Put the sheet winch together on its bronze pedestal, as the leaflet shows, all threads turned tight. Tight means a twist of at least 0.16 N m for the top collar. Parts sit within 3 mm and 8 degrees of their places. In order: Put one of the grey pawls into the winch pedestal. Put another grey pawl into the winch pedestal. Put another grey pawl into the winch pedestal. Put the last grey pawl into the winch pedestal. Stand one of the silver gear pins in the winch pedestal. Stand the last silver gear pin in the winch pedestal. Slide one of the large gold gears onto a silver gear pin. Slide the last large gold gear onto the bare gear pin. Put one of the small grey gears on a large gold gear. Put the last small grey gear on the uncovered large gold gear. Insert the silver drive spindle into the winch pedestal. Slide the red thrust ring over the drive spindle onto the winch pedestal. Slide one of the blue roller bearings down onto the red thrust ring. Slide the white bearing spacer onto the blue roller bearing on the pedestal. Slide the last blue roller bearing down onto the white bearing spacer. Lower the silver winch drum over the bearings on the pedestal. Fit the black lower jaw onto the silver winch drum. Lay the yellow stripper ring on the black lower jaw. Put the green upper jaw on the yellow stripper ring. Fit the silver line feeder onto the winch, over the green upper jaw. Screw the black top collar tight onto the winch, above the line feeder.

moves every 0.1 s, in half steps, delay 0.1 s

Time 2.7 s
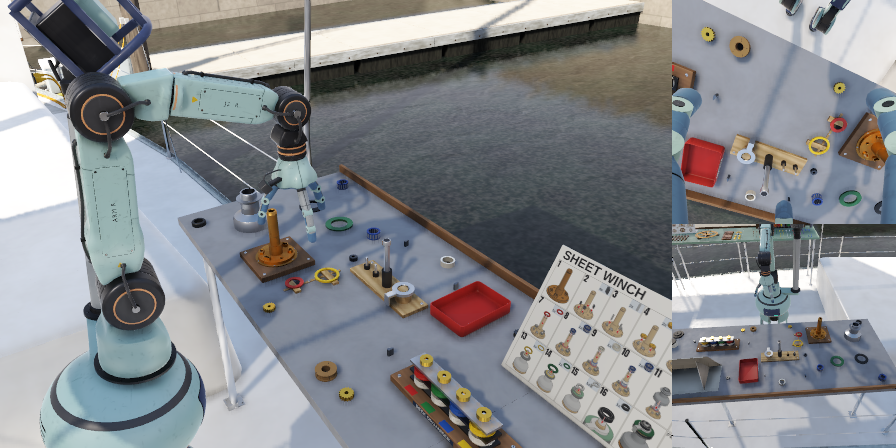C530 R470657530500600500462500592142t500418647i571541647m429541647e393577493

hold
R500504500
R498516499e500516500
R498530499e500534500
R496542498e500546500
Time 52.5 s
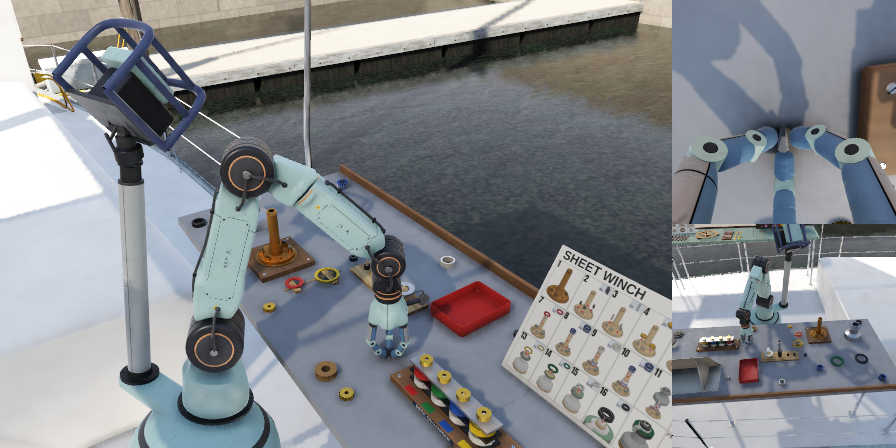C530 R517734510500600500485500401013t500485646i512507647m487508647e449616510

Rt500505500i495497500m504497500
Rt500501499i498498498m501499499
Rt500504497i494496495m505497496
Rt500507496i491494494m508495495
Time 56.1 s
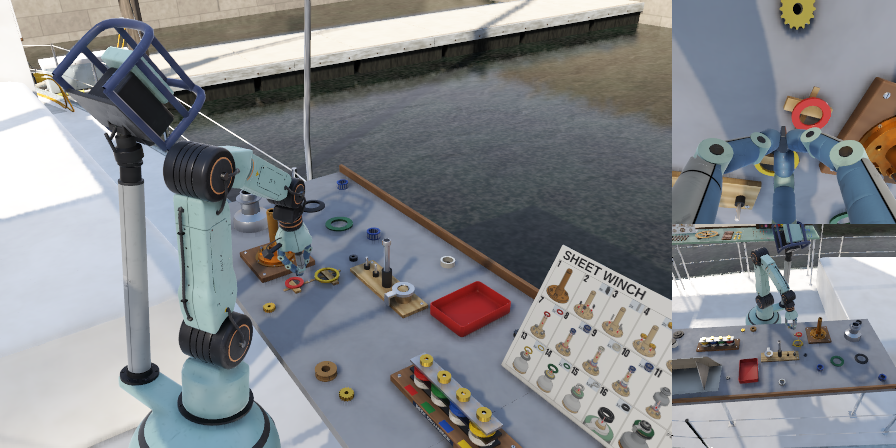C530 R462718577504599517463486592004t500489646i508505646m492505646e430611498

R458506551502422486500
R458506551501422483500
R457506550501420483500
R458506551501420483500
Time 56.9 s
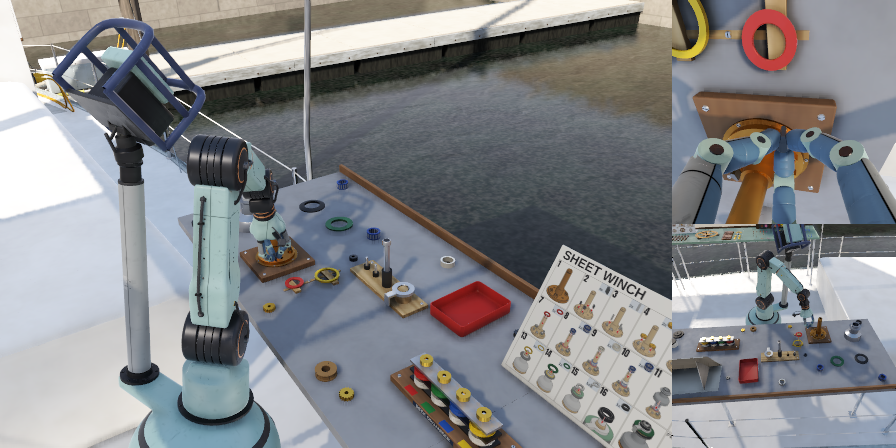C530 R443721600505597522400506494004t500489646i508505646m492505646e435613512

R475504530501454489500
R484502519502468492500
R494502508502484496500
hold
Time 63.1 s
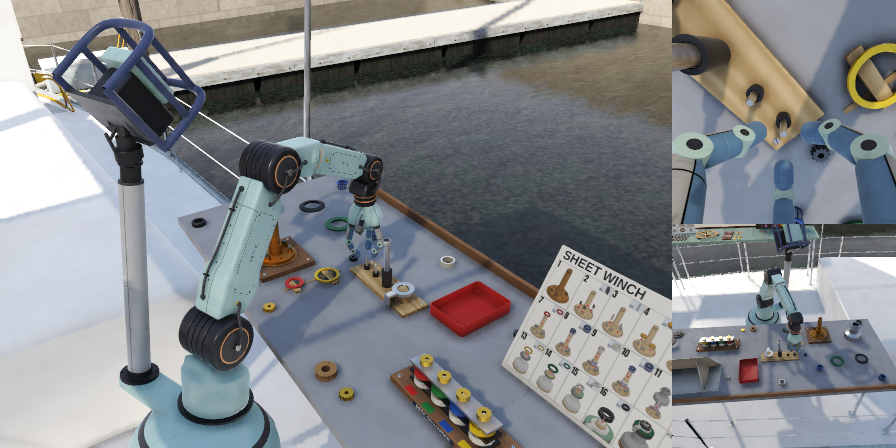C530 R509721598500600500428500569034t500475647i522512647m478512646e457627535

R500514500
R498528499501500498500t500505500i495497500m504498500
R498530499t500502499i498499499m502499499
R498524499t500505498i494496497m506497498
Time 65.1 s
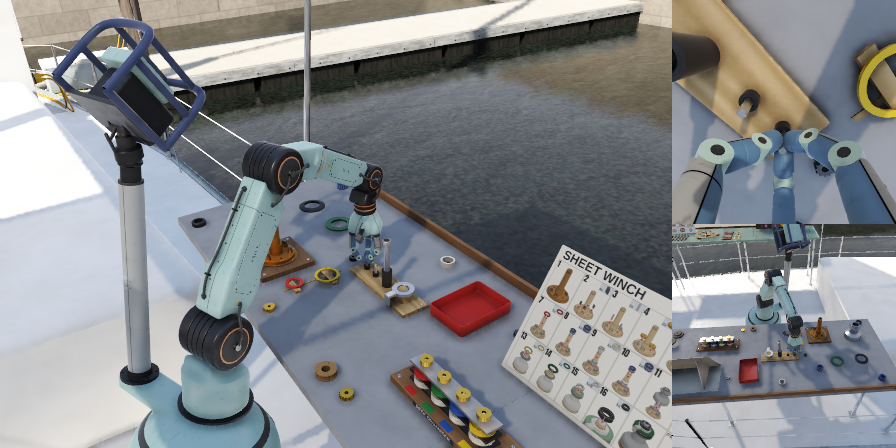C530 R509728598500600500428500569003t500490646i507504646m491505646e458628537

R499480502
R496462500
R478464501504502502500
R454478503505506503500
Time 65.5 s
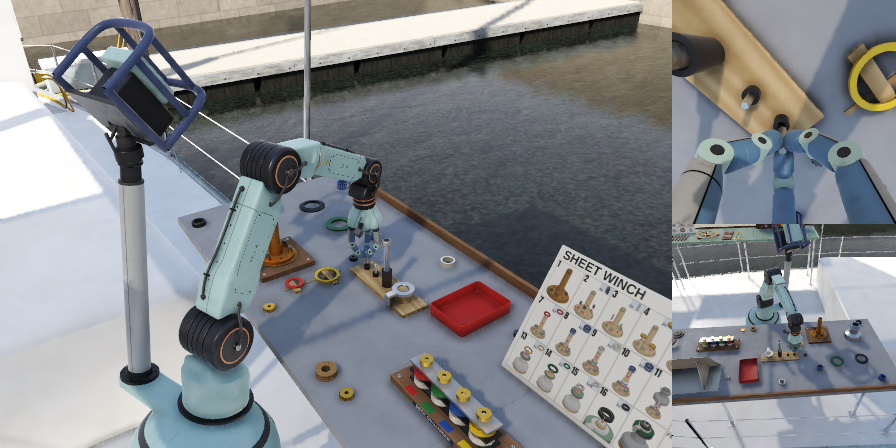C530 R508722598500600500428500569003t500490646i507504646m490505646e457627536

R424490507506512505500
R398498510509516509500
R383502509513516510500
R381502509513516510500
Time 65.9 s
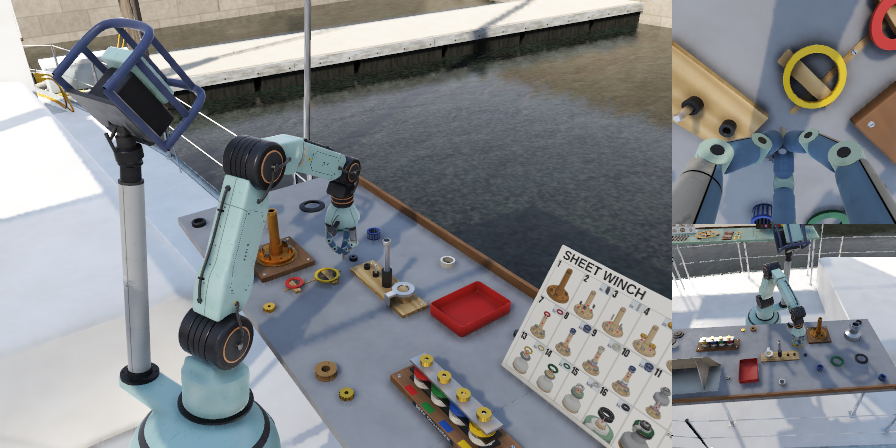C530 R490720600496600507435492575003t500490646i507504646m490505646e450622530

R381500509511518510500
R383502509511518510500
R392502509510516511500
R406500507510512511500
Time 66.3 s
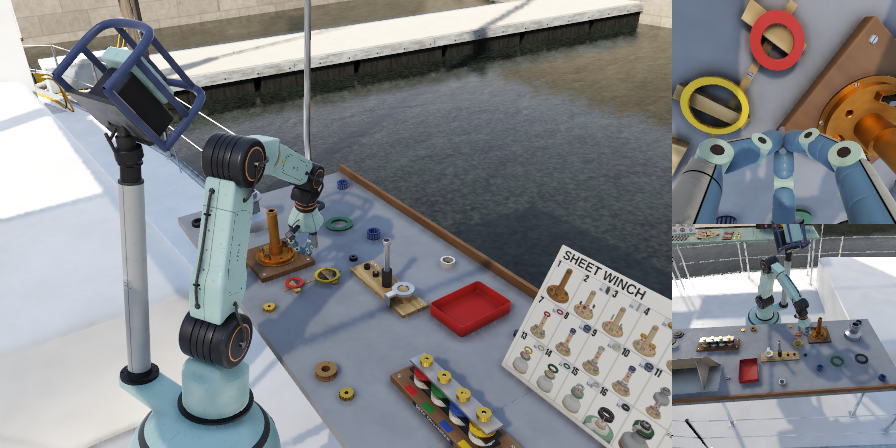C530 R464721602492598517446481582003t500490646i507504646m490505646e441617522

R431500505507508508500
R454502503504506506500
R477502502503504504500
hold
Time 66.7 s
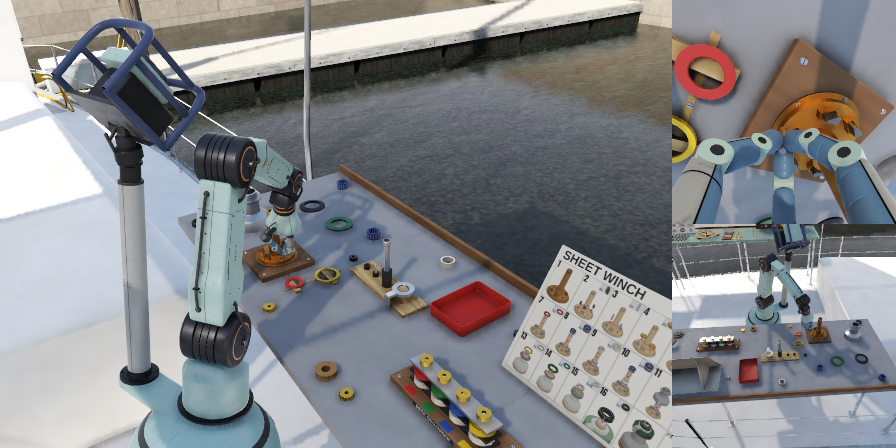C530 R450721603488597522452475584003t500490646i507504646m490505646e438615518

hold
hold
hold
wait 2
R492500512
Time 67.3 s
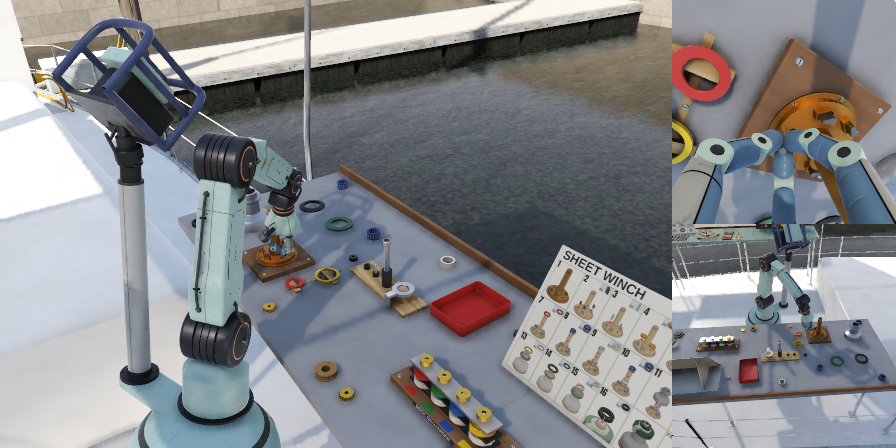C530 R450721604488597522453475584003t500490646i507504646m490505646e438615518

R485502522497500501500
R491504520
R497508512500500500500
R501506507
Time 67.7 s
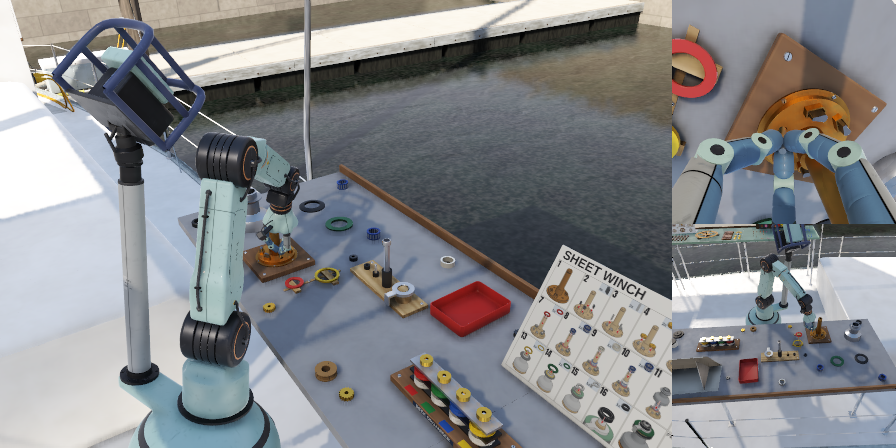C530 R448721607488597521453476585003t500490646i507504646m490505646e438616521

R500506504
R501506503
R501504503
R503504504
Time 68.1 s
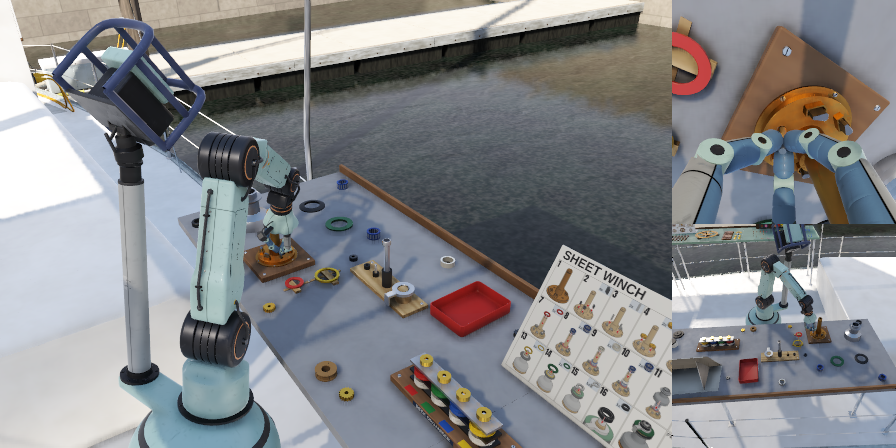C530 R448723608488597521453475585003t500490646i507504646m490505646e439616522

R501504503
R499506502
R498506499
R499506502
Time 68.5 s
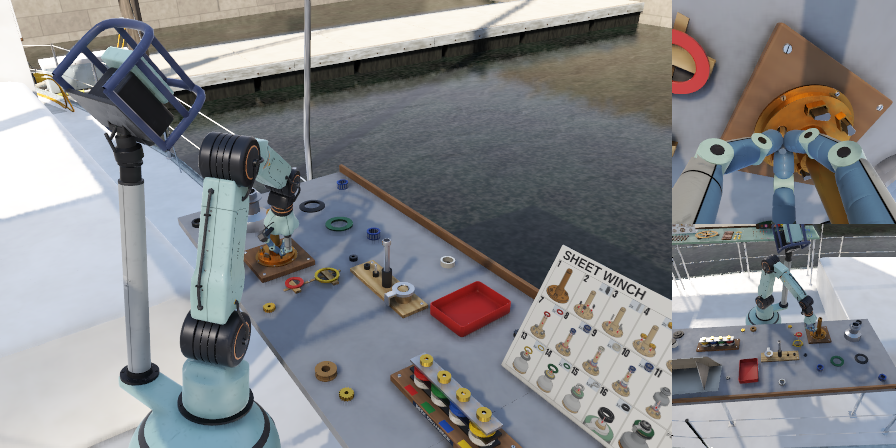C530 R449724609488597521453475585003t500490646i507504646m490505646e439617523

R497504505
R497504507
R497504507
hold
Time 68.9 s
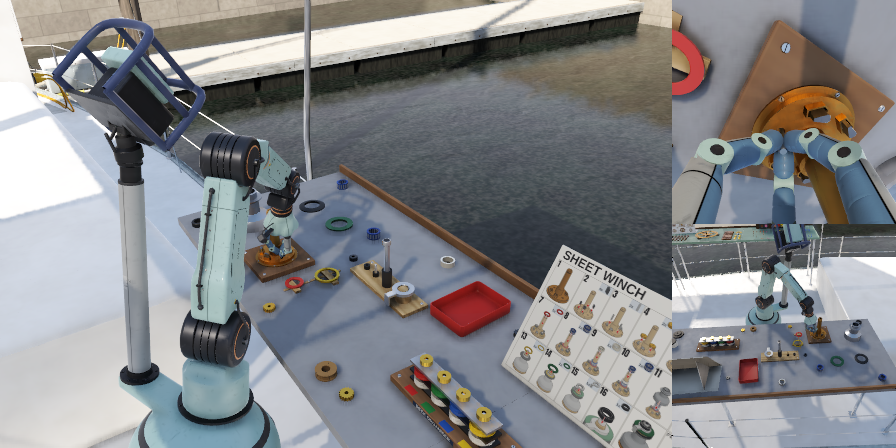C530 R448725609488597521453475585003t500490646i507504646m490505646e439617524

hold
hold
R500502500t500503499i496498498m503498498
Rt500500501i499500500m501500500
Rt500498500i502501500m498501500
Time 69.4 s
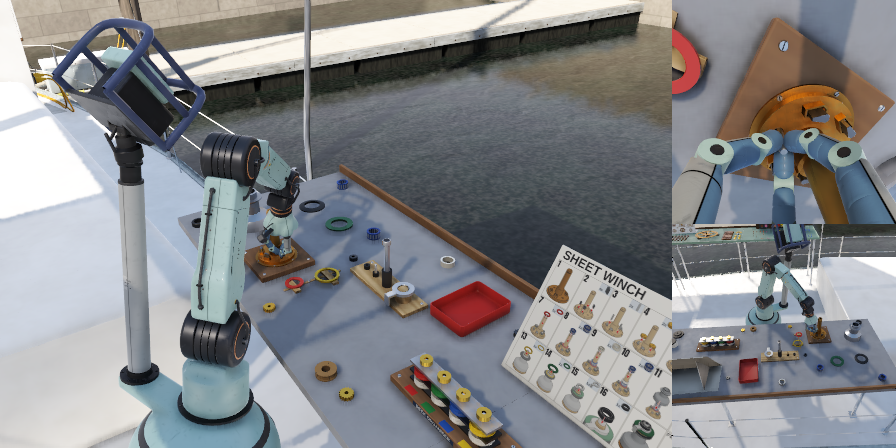C530 R448725610488597521453475585004t500490646i507504646m490505646e439617525

Rt500496500i504502500m497502500
hold
Ri504502500
Rt500498500i504502500
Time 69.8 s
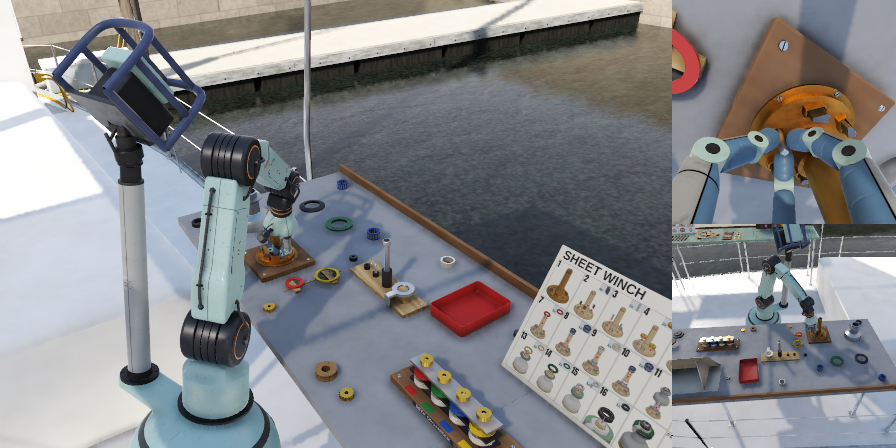C530 R448725610488597521453475585011t500486646i510506646m487507646e439617525

hold
hold
hold
R504482491t500493500i506503500m494503500
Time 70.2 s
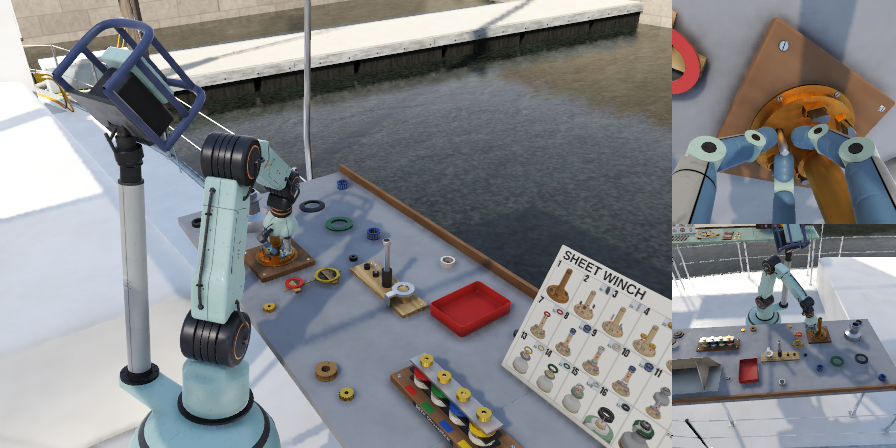C530 R448725610488597521453475585015t500485646i514508646m487508646e439617525

R512466479t500490500i508504500m492505500
R531466472496508500500
R550478468491518500500
R575488471487532500500
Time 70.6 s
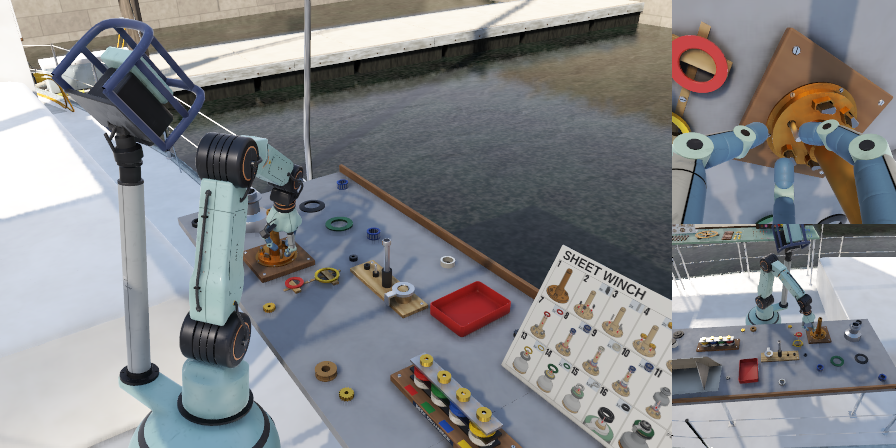C530 R452719605488597520456477587032t500475646i521512646m480512646e438616520

R595496471483542499500
R602500475481546498500
R607500475480552495500
R612502473481554493500
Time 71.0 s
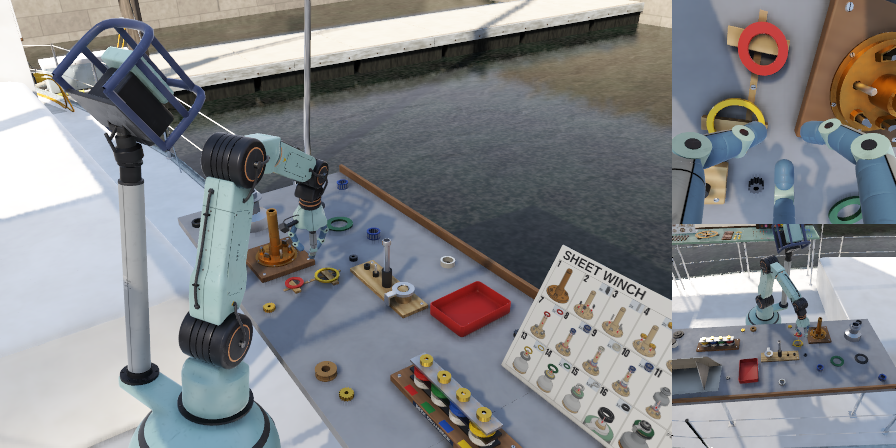C530 R473718599494599511486489598034t500475646i522512647m479513646e441616521

R610502472482552492500
R608504473482550492500
R607506475483550490500
R597508477485546489500
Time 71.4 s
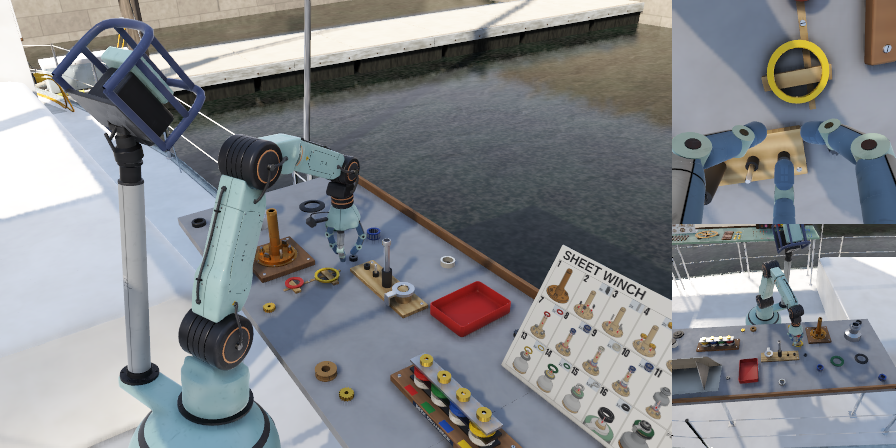C530 R497719592500600498524502597034t500475646i522512647m479513646e448620528

R582508481490538489500
R560508486493528490500
R537506491494518493500
R517502497497510496500
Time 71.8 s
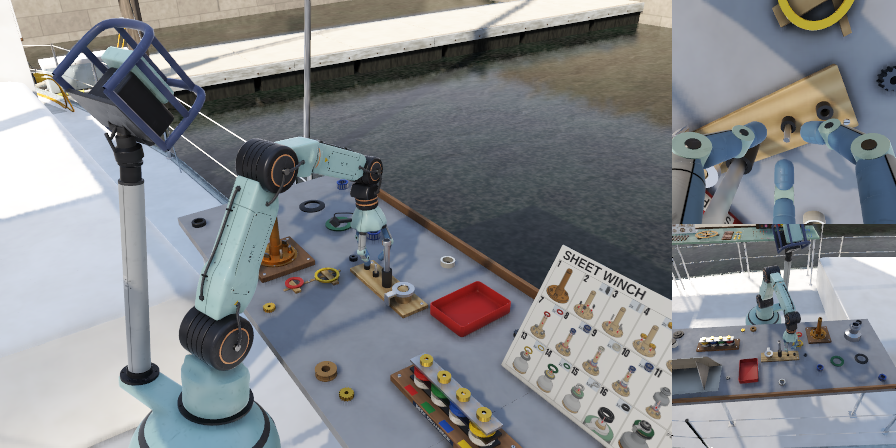C530 R513721588505599490549506587034t500475646i522512647m479513646e456625533

hold
R501500498
hold
R500500500
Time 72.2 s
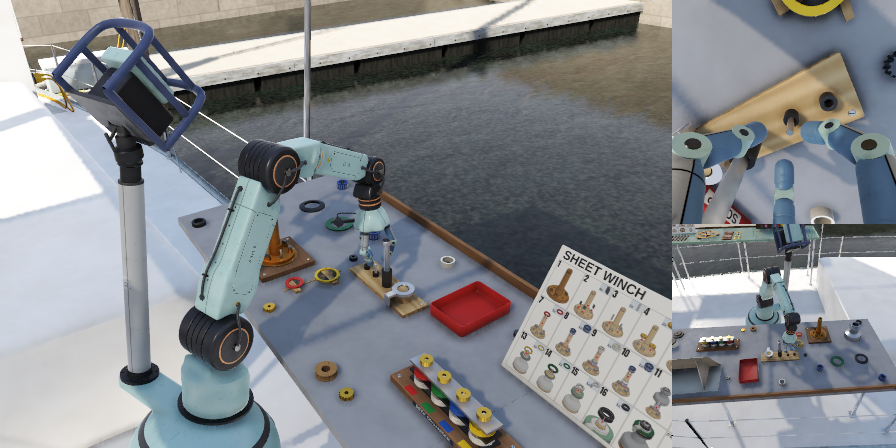C530 R515721587506599490551506586034t500475646i522512647m479513646e457626533

hold
R501508503t500504500i496498500m504498500
R501522507
R500530509i496498500m504498500
R500530504500498500500t500504500i497498500m503498500
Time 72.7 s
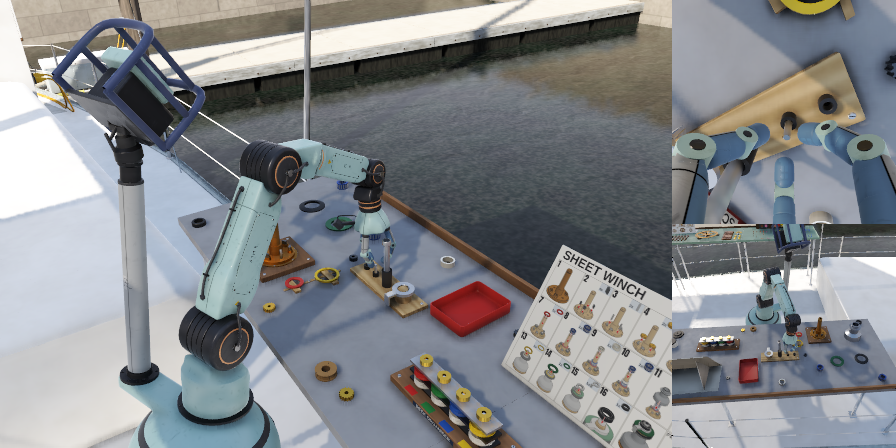C530 R515724588506599489551506586027t500478646i519511647m482511646e457627534

R500522500t500502500i496498499m503498499
Rt500502500i499499500m501499500
Rt500502500i496498499m503498499
Rt500499500i500501500m499500500
Rt500502499i496498498m503498498
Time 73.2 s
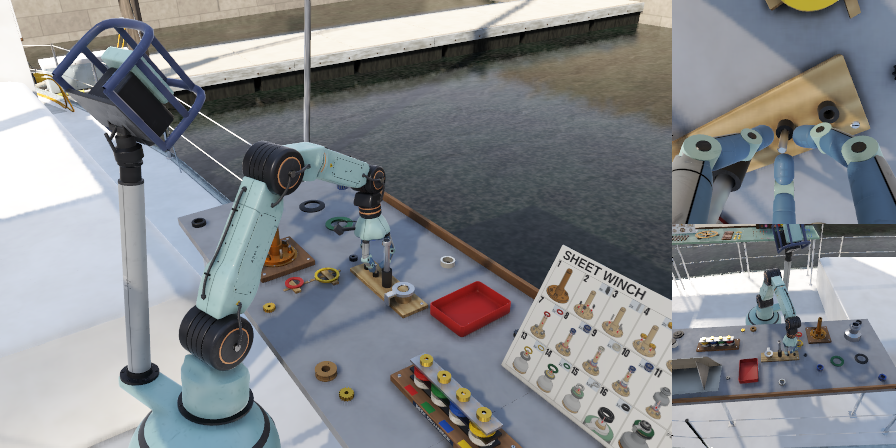C530 R515727588506599489551506586019t500482646i515508646m485509646e458628536

Rt500504501i497498501m503498501
Rt500503501m502499501
Rt500503501i498499501m502499501
Rt500505500i496497500m504498500
